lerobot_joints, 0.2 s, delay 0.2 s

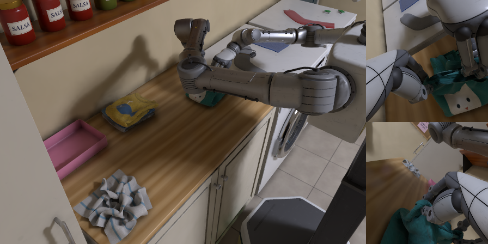R joints 47 44 -49 109 98 -43 -43, 588 2 114, 11 46 -88, -6 89 46, 0, tips 19 50 131, 26 62 136, 6 60 135, -11 54 132. L joints 74 27 -62 74 88 -76 -23, 699 8 115, -11 25 -96, -13 96 26, 0, tips 18 -48 131, 20 -65 135, 6 -62 135, -11 -58 131. Torso joints 767. Base. Camera -101 976 915, 50 -55 -67, -74 -67 0
{"right_j1.pos": 47.4, "right_j2.pos": 44.0, "right_j3.pos": -48.7, "right_j4.pos": 109.4, "right_j5.pos": 97.7, "right_j6.pos": -42.9, "right_j7.pos": -43.4, "right_grip.pos": 0, "right_thumb_x.pos": 18.7, "right_thumb_y.pos": 49.7, "right_thumb_z.pos": 131.0, "right_index_x.pos": 26.1, "right_index_y.pos": 61.8, "right_index_z.pos": 135.9, "right_middle_x.pos": 6.2, "right_middle_y.pos": 60.5, "right_middle_z.pos": 135.1, "right_ring_x.pos": -11.1, "right_ring_y.pos": 54.2, "right_ring_z.pos": 131.7, "left_j1.pos": 74.3, "left_j2.pos": 27.0, "left_j3.pos": -61.6, "left_j4.pos": 74.1, "left_j5.pos": 88.2, "left_j6.pos": -75.8, "left_j7.pos": -22.9, "left_grip.pos": 0, "left_thumb_x.pos": 18.5, "left_thumb_y.pos": -48.5, "left_thumb_z.pos": 131.3, "left_index_x.pos": 19.6, "left_index_y.pos": -64.8, "left_index_z.pos": 135.2, "left_middle_x.pos": 6.0, "left_middle_y.pos": -62.1, "left_middle_z.pos": 134.5, "left_ring_x.pos": -11.3, "left_ring_y.pos": -58.3, "left_ring_z.pos": 131.5, "t1.pos": 766.9, "forward.pos": 0.0, "left.pos": 0.0, "turn_left.pos": 0.0}

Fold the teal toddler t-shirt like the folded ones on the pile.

{"right_j1.pos": 43.0, "right_j2.pos": 44.8, "right_j3.pos": -44.9, "right_j4.pos": 106.9, "right_j5.pos": 104.2, "right_j6.pos": -44.2, "right_j7.pos": -52.7, "right_grip.pos": 0, "right_thumb_x.pos": 21.7, "right_thumb_y.pos": 77.6, "right_thumb_z.pos": 115.0, "right_index_x.pos": 20.8, "right_index_y.pos": 38.2, "right_index_z.pos": 124.8, "right_middle_x.pos": 5.6, "right_middle_y.pos": 49.3, "right_middle_z.pos": 129.7, "right_ring_x.pos": -11.1, "right_ring_y.pos": 54.1, "right_ring_z.pos": 131.7, "left_j1.pos": 75.5, "left_j2.pos": 21.9, "left_j3.pos": -63.7, "left_j4.pos": 69.0, "left_j5.pos": 86.1, "left_j6.pos": -75.8, "left_j7.pos": -21.9, "left_grip.pos": 0, "left_thumb_x.pos": 21.5, "left_thumb_y.pos": -76.5, "left_thumb_z.pos": 116.2, "left_index_x.pos": 21.2, "left_index_y.pos": -41.6, "left_index_z.pos": 125.3, "left_middle_x.pos": 5.5, "left_middle_y.pos": -53.0, "left_middle_z.pos": 129.6, "left_ring_x.pos": -11.3, "left_ring_y.pos": -58.2, "left_ring_z.pos": 131.5, "t1.pos": 766.9, "forward.pos": -0.1, "left.pos": -0.1, "turn_left.pos": 0.0}
